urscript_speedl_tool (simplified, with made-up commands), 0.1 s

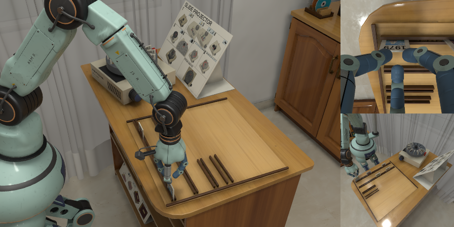R 1 828 765, 0 100 0, 15 0 99, 17, tips 0 -16 146, 14 8 146, -14 9 147. Base. Camera 918, 0 61 79, 100 0 0

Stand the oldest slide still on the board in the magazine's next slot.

speedl(in_tool([0.003, -0.021, 0.068, 0.00, 0.00, 0.00]), a=5)
rq_move(225)
set_thumb([0.000, 0.000, 0.000])
set_index([0.000, 0.000, 0.000])
set_middle([0.000, 0.000, 0.000])
set_base([0.000, 0.000, 0.00])
